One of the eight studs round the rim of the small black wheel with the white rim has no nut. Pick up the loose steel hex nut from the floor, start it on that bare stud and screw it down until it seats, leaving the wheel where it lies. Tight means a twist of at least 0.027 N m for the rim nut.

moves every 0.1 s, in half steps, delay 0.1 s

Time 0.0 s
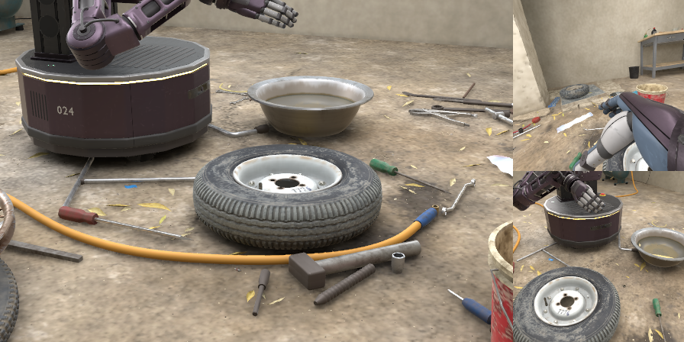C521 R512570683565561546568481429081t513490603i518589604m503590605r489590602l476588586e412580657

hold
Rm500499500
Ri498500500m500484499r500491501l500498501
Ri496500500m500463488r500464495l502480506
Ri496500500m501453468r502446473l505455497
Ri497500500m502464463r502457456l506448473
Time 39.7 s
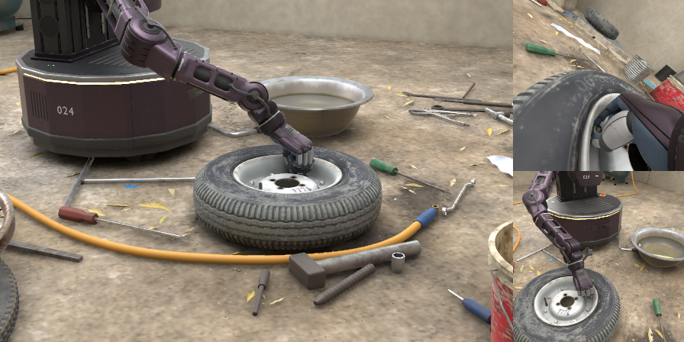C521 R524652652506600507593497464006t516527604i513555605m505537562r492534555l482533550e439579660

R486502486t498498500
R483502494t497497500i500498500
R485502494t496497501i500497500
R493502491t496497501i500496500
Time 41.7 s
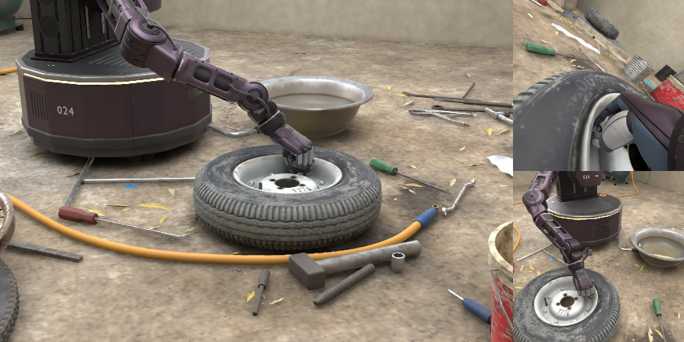C521 R524652652506600507593497464006t516527604i513555605m505537562r492534555l482533550e439580660

R486504486t499498501i499499500
R484504492t497497501i500498500
R486504493t496496501i500497500
R491504490t495496501i500496500
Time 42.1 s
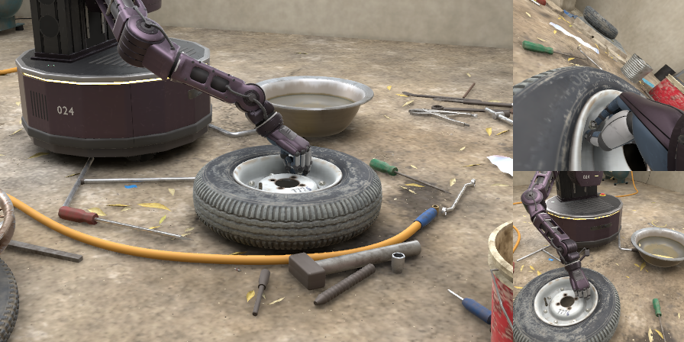C521 R522652650506600507593497464006t517528604i512557606m505537562r492534555l482533550e437579659

R505504487t495495501i500495499
R521504484t494495501
R528504489t494497500i500499499
R522506498i500501500
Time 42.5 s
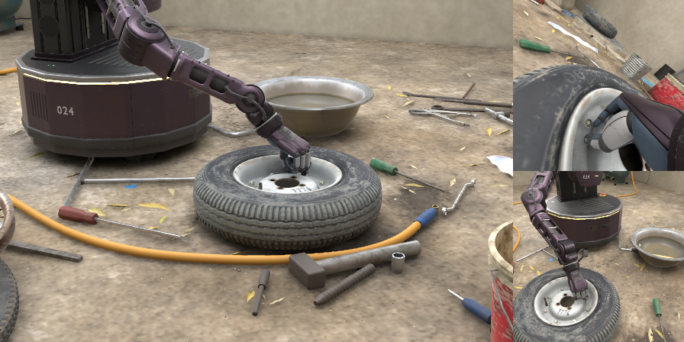C521 R524652647506600508593498464010t514521606i513552605m505537562r492534555l482533550e441579661

R513506505t497503499i500502500
R500506511t498505499
R494506515t500506499
R496506518t502505499e495500496
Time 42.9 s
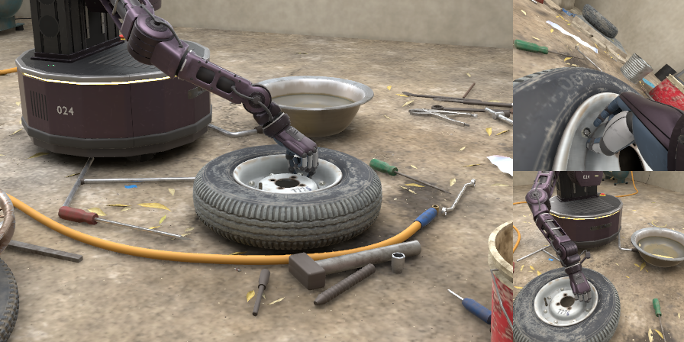C521 R525652648505600507593498464010t508522605i513553605m505537562r492534555l482533550e442579662

R501506520t504504499
R508504518t505502500
R506504519t506501500
R490504520t508502500
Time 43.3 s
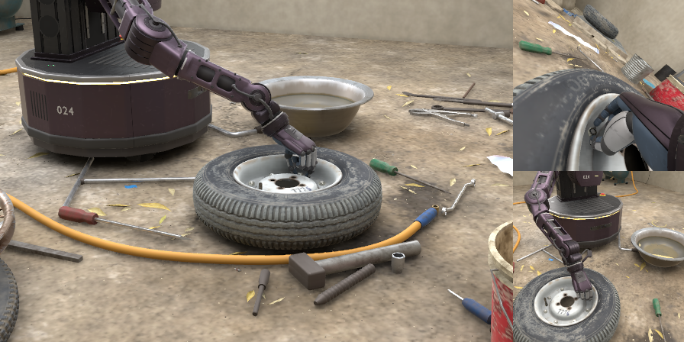C521 R526652651505600507593498464008t507524604i513553605m505537562r492534555l482533550e442579661

R480504514t509503500
R485504499t507501501
R497502490
R499502491t502499501
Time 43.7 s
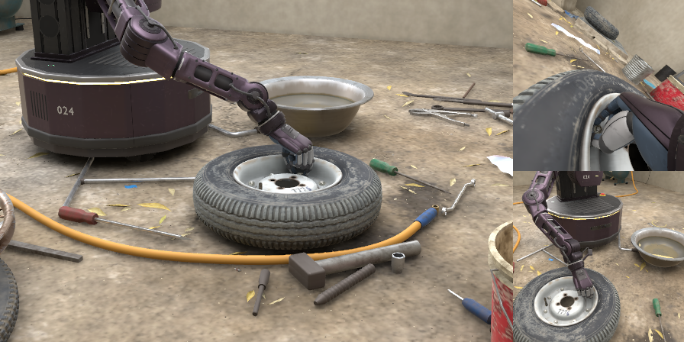C521 R524652652506600507593497464006t515527604i513555605m505537562r492534555l482533550e439579660

Rt499499501
hold
Rt496498500i499498500
R497504497
R493502491t495498500
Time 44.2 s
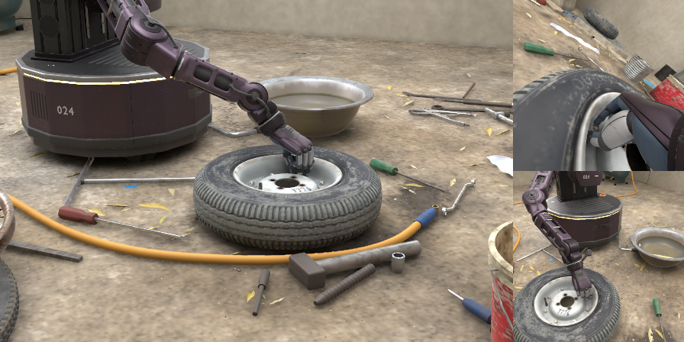C521 R524652652506600507593497464006t517527604i512555606m505537562r492534555l482533550e439579660

R487502489t495497501i500497500
R482502491t496497501
R484502492t496497500i500496499
R493502489
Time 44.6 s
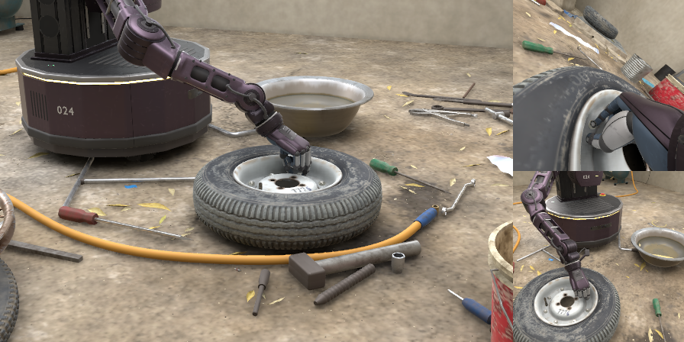C521 R521652650506600507593497464008t513526605i512555606m505537562r492534555l482533550e437578658

R507502488i500496499
R522502487i500498499
R529502491i500501500
R525502496i500502500
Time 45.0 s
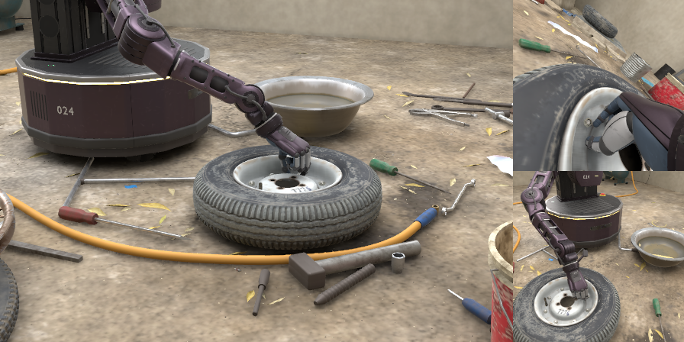C521 R524652647505600508593498464011t512521605i513551605m505537562r492534555l482533550e441578661

R514502503t499504500
R502502511t500505500
R496502516t501505500
R496502518t503504500
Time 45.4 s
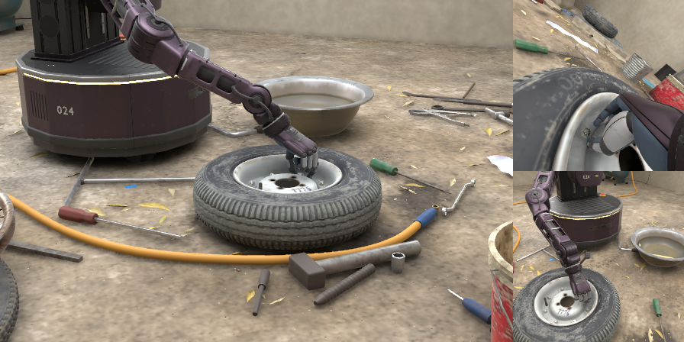C521 R526652648505600507593498464008t509524605i513553605m505537562r492534555l482533550e442578661

R502502518
R508502518t505500500
R506502519
R489502519t508502500
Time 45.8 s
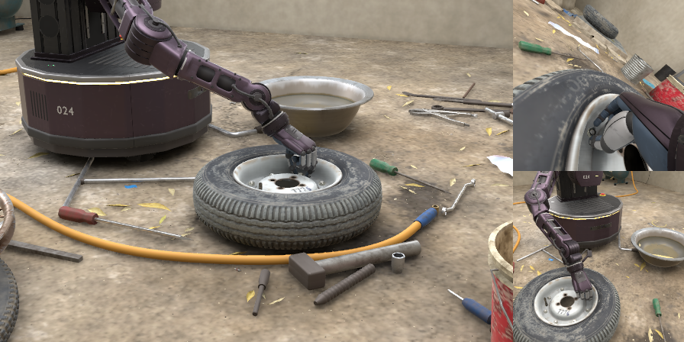C521 R526652651505600507593498464008t508524605i513553605m505537562r492534555l482533550e442579661

R481502512
R486502497t505501500
R494500487
R493500485t501498500
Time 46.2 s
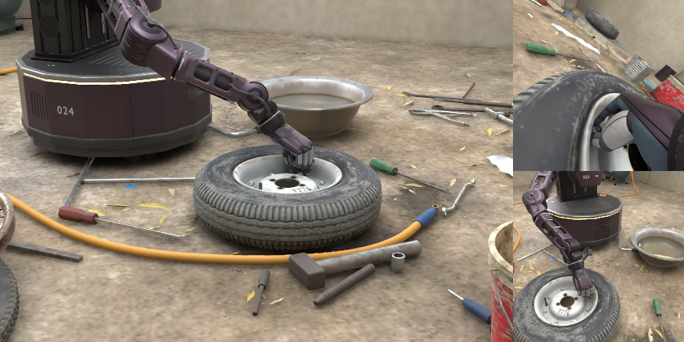C521 R524652652506600507593497464006t516527604i513555605m505537562r492534555l482533550e439579660

R488500487t498498500
R484500492e490492488
R488500493t497498501i500497500
R496500492t497498501i500496500
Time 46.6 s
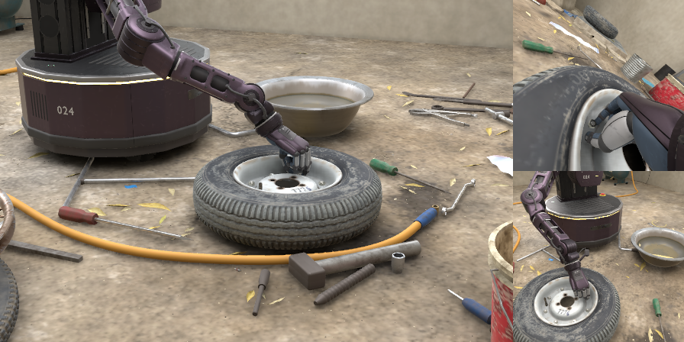C521 R521652649506600507593497464007t516526604i513556606m505537562r492534555l482533550e437578658

R509500488t497498500i500496499
R521502484t497498500
R528502489t497499500i500501500
R526502499t497500500
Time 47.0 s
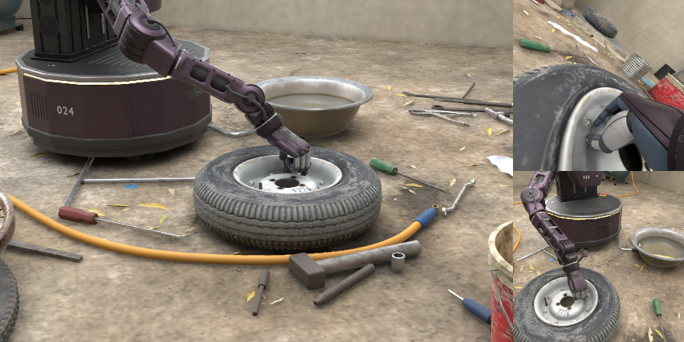C521 R523652647505600507593498464008t513523605i513552605m505537562r492534555l482533550e441577660

R514502507
R502502511t499502500
R496502516
R498502518t502502500
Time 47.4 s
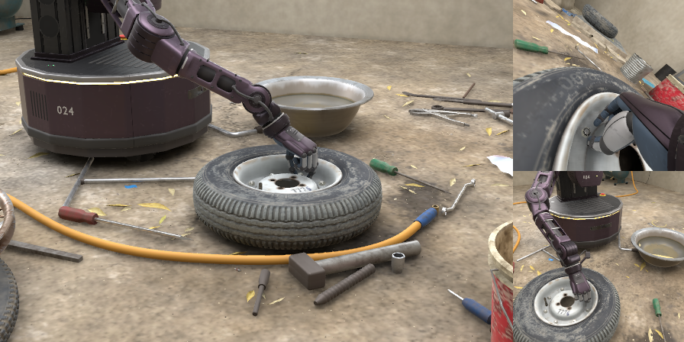C521 R525652648505600507593498464008t510524604i513553605m505537562r492534555l482533550e442578661

R502502518
R508502518t504500500
R504502518t505500500
R490502520t507501500
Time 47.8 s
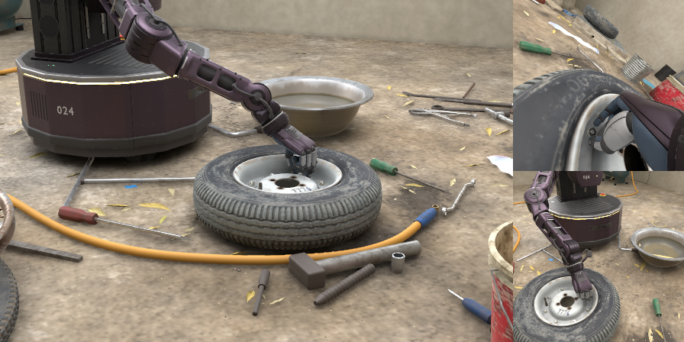C521 R526652651505600507593498464009t508523604i513553605m505537562r492534555l482533550e442578661

R481502512t507502500
R486500497
R493500489
R493500485
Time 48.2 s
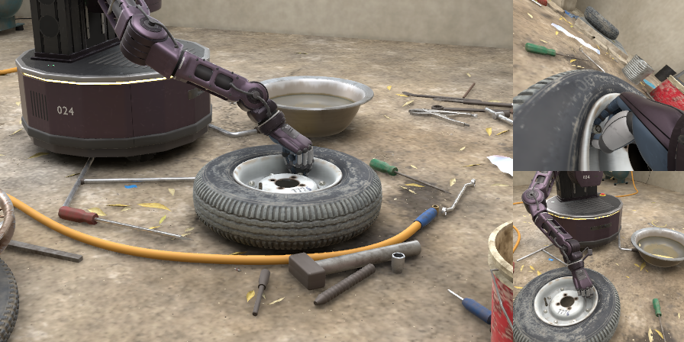C521 R524652652506600507593497464007t515526604i513555606m505537562r492534555l482533550e439578659

R488502487i500498499
R484502492t499499500i500497499
R488500493t498499501i500496499
R495500490t497498501
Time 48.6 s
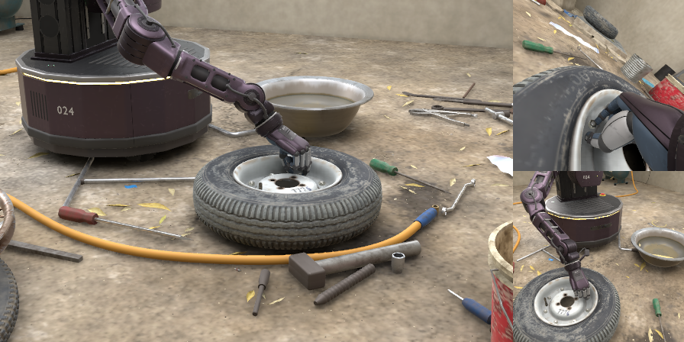C521 R521652650506600507593497464007t516527604i513556606m505537562r492534555l482533550e437578658

R509500488t496498501i500496499
R522502487t496498500
R529502491i500501500
R526502499
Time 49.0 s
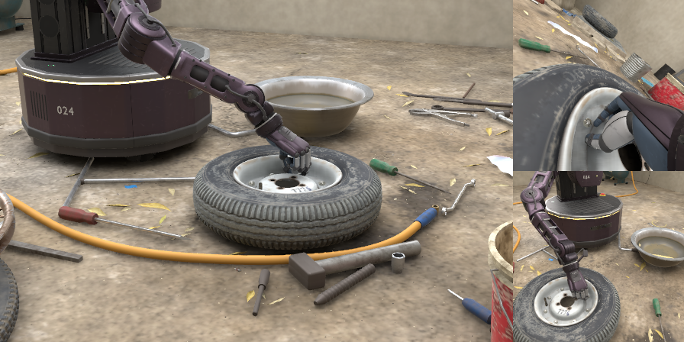C521 R523652647505600507593498464009t513523605i513552605m505537562r492534555l482533550e441577660

R517502506t498502500
R502502511
R496502516t500503499
R498502518
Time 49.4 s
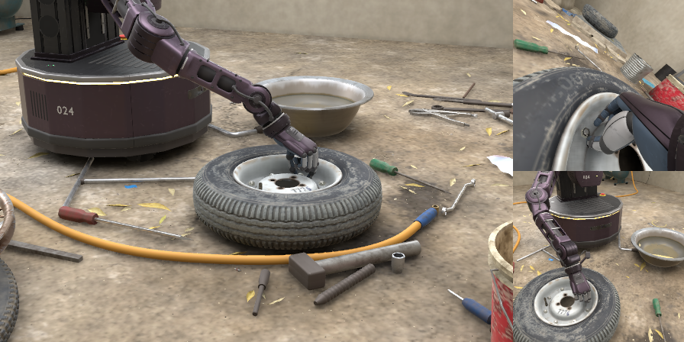C521 R525652648505600507593498464008t510525605i513553605m505537562r492534555l482533550e442578661

R503502520t502500500
R509502521t504499500
R506502519t505500501e506498502
R489502519t507501500
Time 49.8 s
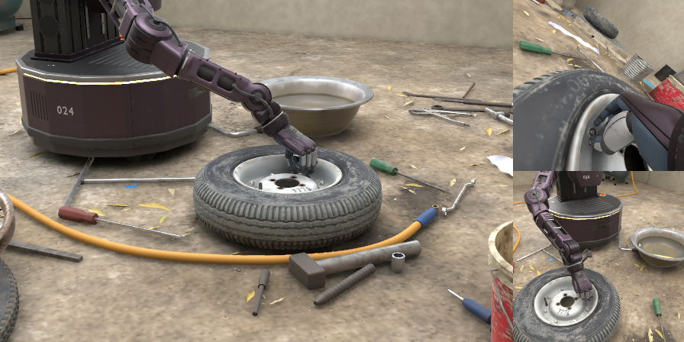C521 R526652651505600507593498464009t508523604i513553605m505537562r492534555l482533550e442578661

R481502512t507502500
R486502497t505501500
R496500492i500499500
R498500493t501499501
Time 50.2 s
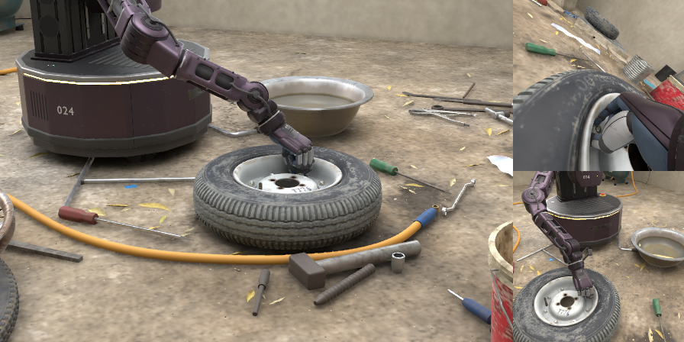C521 R524652652506600507593497464007t516526604i513555605m505537562r492534555l482533550e440578659

hold
Rt498499501i500497500
Rt497498501
R497502497t496498501
R493502491t495498500i500497499
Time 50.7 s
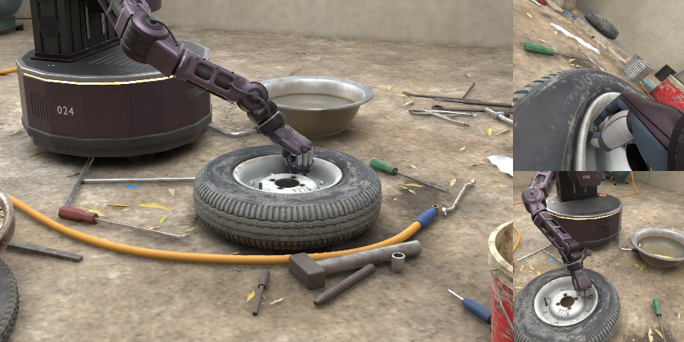C521 R523652651506600507593497464007t516526605i513555606m505537562r492534555l482533550e440577659

R487502489t495497500i500496499
R484502492
R488502493t497497500
R495502492i500495499
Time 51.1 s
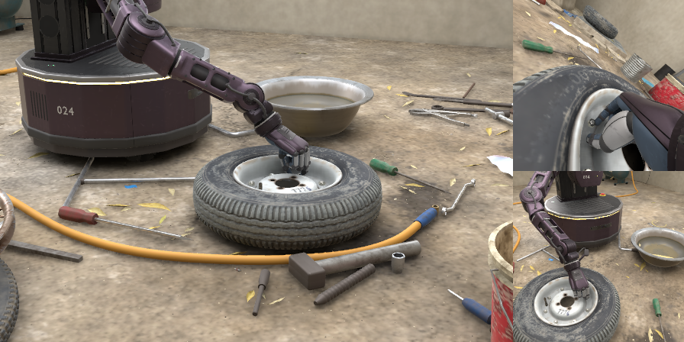C521 R521652649506600507593497464007t513526604i512555606m505537562r492534555l482533550e438577658

R507502488
R523502485i500497499
R529502490i500501500
R526502499i500502500
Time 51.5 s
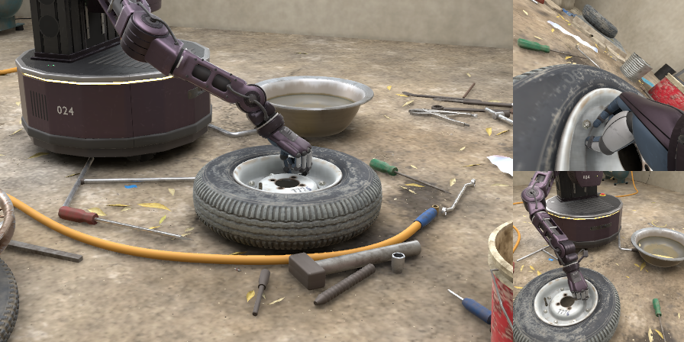C521 R524652647505600508593498464011t512520605i513551605m505537562r492534555l482533550e442577660

R515502506t498504499
R502502511t499504499
R496502516t501505499i500501500
R498502518
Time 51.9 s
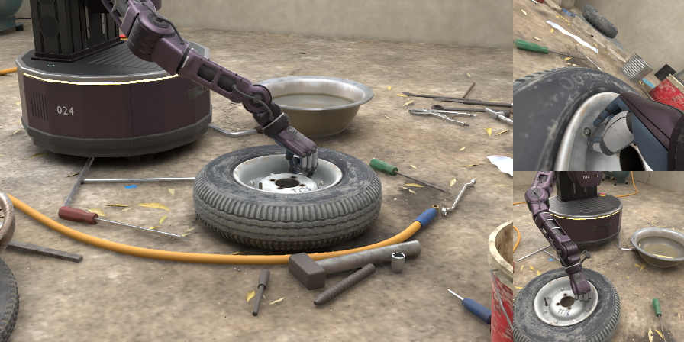C521 R525652648505600507593498464007t510525604i513553605m505537562r492534555l482533550e443577661

R502502518t503502500
R508500518t504500501
R506500519t505500501
R490502520t507501501
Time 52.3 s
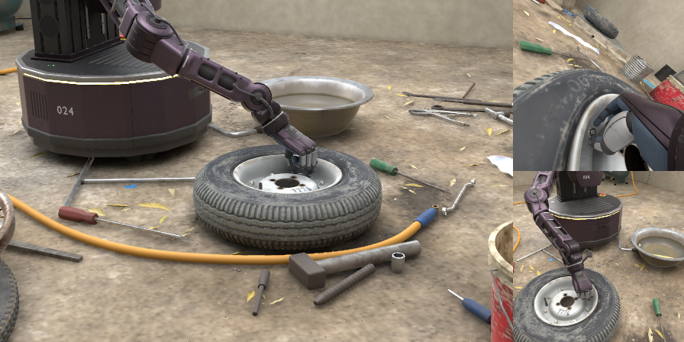C521 R526652651505600507593498464008t508524604i513553605m505537562r492534555l482533550e442577661

R481502512t507502500
R488502498t505501500
R495500490
R493500485t501499501i499498500
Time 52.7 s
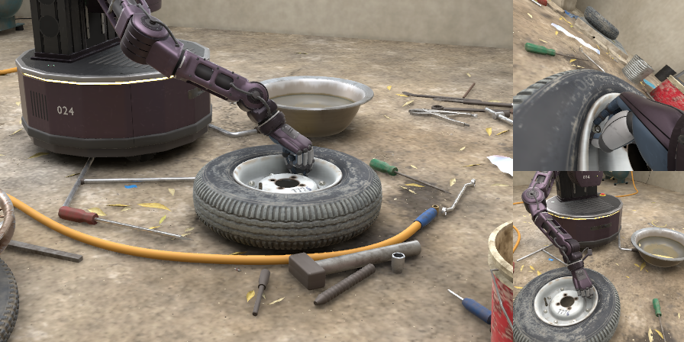C521 R523652652506600507593497464007t516527604i513555605m505537562r492534555l482533550e440578659

R488500487t499498501
R484500492t498498501
R488502493t497497500i500496499
R495502490t496497500
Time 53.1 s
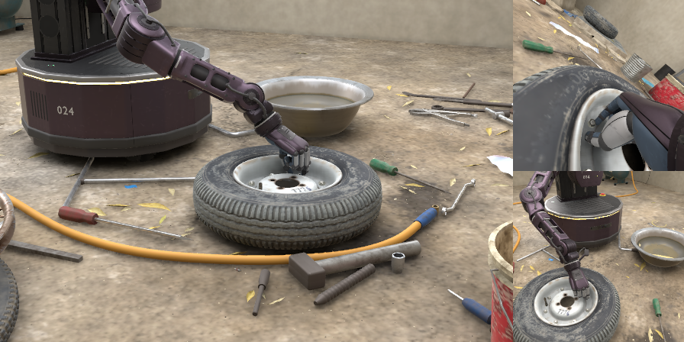C521 R521652649506600507593497464007t516527605i512556606m505537562r492534555l482533550e438577658

R507502488i500495499
R522502487t496497501i500497500
R529502491t496498500i500501500e538494518
R526502499
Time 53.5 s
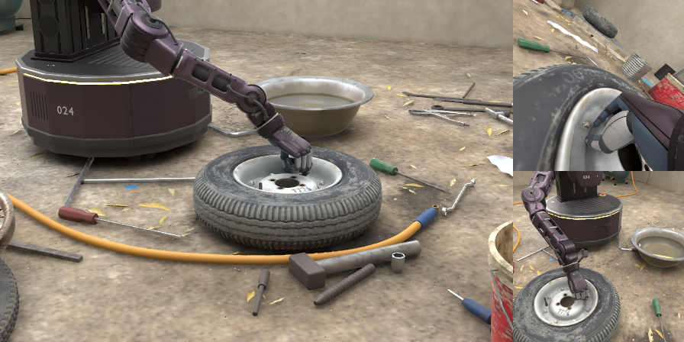C521 R524652647505600507593498464010t513521605i513552605m505537562r492534555l482533550e442576660

R517502506t498502499
R504502512t499504499
R496502516
R498502518t502504500
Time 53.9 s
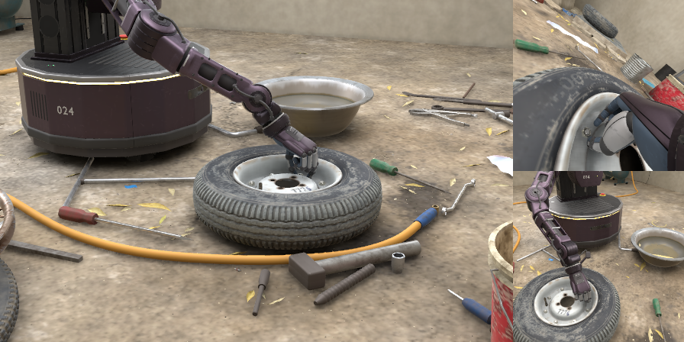C521 R525652648505600507593498464008t509524604i513553605m505537562r492534555l482533550e443576660

R504502518
R509502521t504501500
R504502518t506501500
R489502519
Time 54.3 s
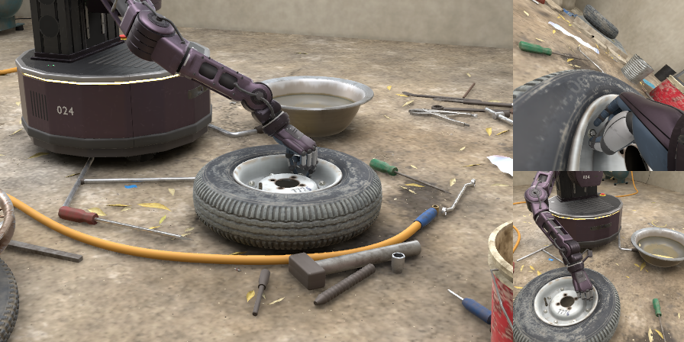C521 R526652651505600507593498464009t508523604i513553605m505537562r492534555l482533550e443577661

R481502512t508503500
R487500500
R496500492
Rt501499501
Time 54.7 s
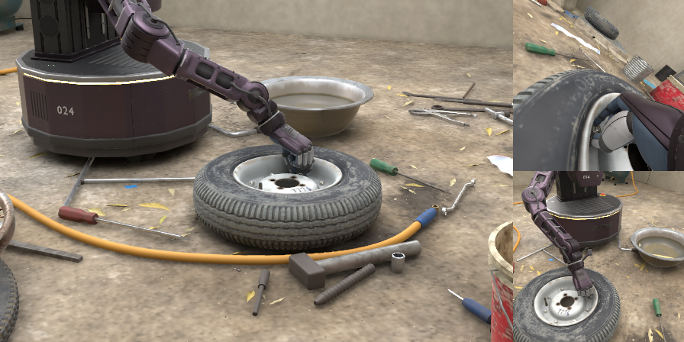C521 R524652652506600507593497464007t516527604i513555605m505537562r492534555l482533550e440577659

R500500496t499499501i500498500
Rt498498501i500497500
Rt497498501
R496502499t496498500
R492502493t496497500i500497499
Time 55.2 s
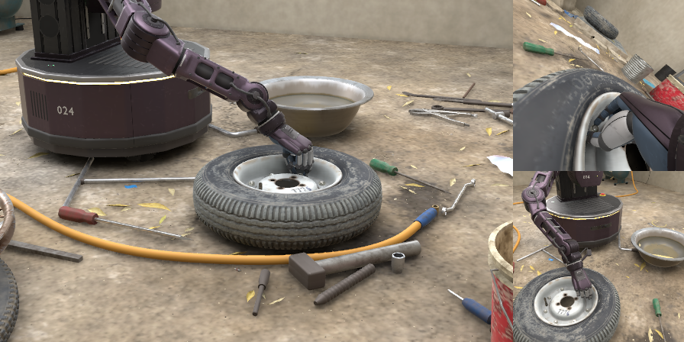C521 R524652651506600507593497464006t516527605i513555606m505537562r492534555l482533550e440577659

R486502491t496497500
R484502492t496497500i500496499
R488502493i500495499
R495502490t497497500
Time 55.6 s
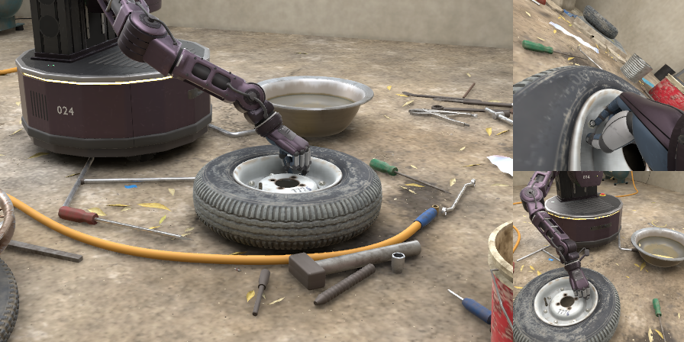C521 R521652650506600507593497464008t513526604i512555606m505537562r492534555l482533550e438576658

R507502488
R522502487
R529502490i500501500
R527504497i500502500
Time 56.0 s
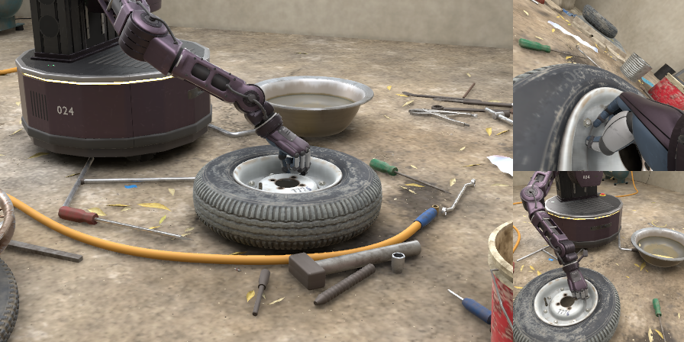C521 R524652647505600508593498464011t512520605i513551605m505537562r492534555l482533550e442576660

R515504506t498504500
R504502512t499506500
R498504516t501506500
R498504518t503506499
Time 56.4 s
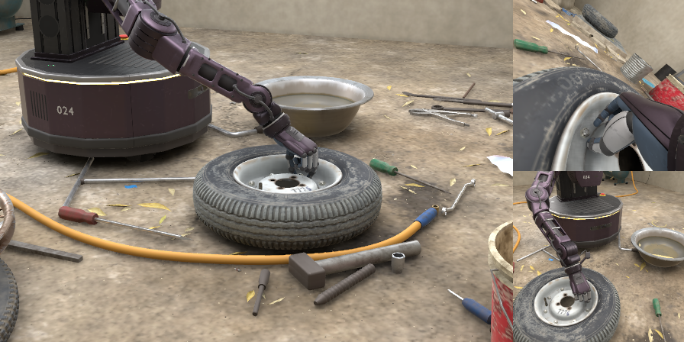C521 R526652648505600507593498464009t509523605i513553605m505537562r492534555l482533550e443576661

R503504520
R510504519t505502500
R505502521
R487504523t509502500
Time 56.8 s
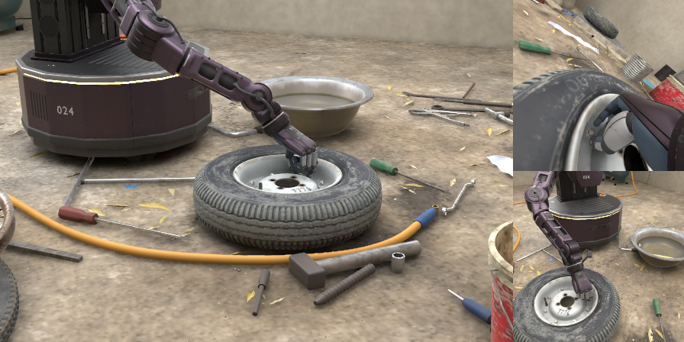C521 R526652650505600507593498464007t506525604i513553605m505537562r492534555l482533550e443577661

R479504518t511503500
R485502501t508502500e488496491
R493500489t505499501e500492496
R493502485t503498501
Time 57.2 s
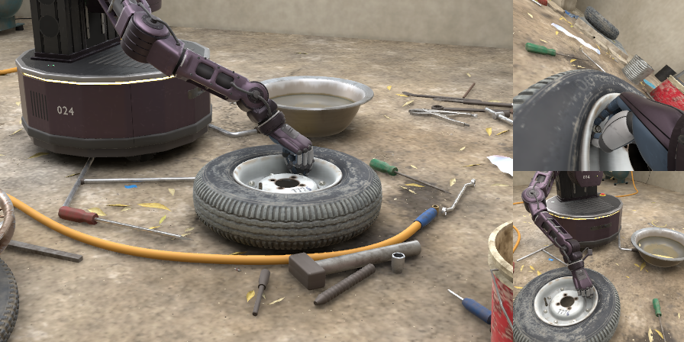C521 R523652652506600507593497465005t516528604i513555605m505537562r492534555l482533550e440576659

R488502487t500498501
R485502490t497497501
R488502493t495496501i500496500
R495502490t494495501
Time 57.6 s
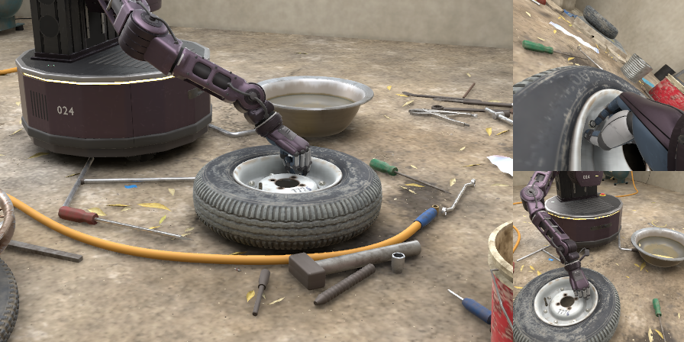C521 R521652650506600507593497464006t518528604i513557606m505537562r492534555l482533550e439576658

R507502488t494495500i500494499
R520502486t494495500
R529504491t495497500i500500499
R526502499t496499500i500502500
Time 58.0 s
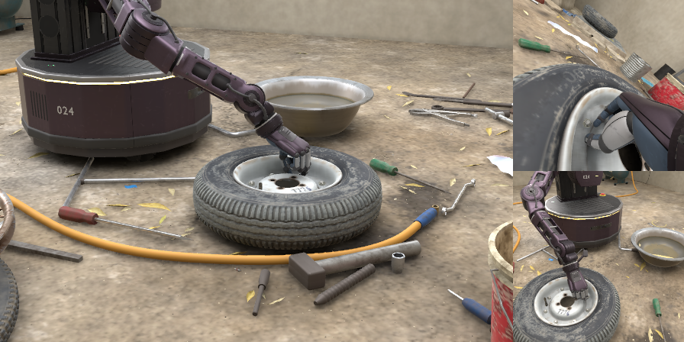C521 R523652647505600507593498464009t513522605i513551605m505537562r492534555l482533550e443575660

R515504506t497502500
R505504510t498504499
R499504515t500506499
R498504518t502506499
